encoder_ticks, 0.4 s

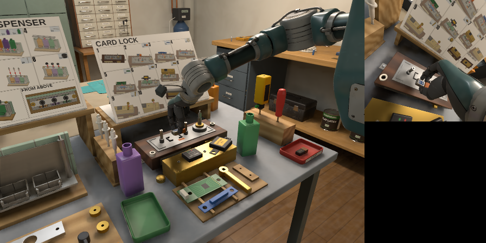R joints 83 6 -108 85 46 -71 96, 574 119 903, -1 0 -100, 100 -5 -1, 15, tips 15 30 124, 23 60 126, 6 61 125, -10 42 56, -22 42 51. Torso joints 754. Camera -85 472 1288, 78 -44 -44, -50 -87 -1
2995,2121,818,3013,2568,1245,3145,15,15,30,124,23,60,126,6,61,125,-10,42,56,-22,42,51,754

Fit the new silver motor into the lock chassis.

2961,2107,819,2904,2564,1328,3063,1,16,45,120,23,52,124,6,55,123,-11,42,57,-22,42,51,754
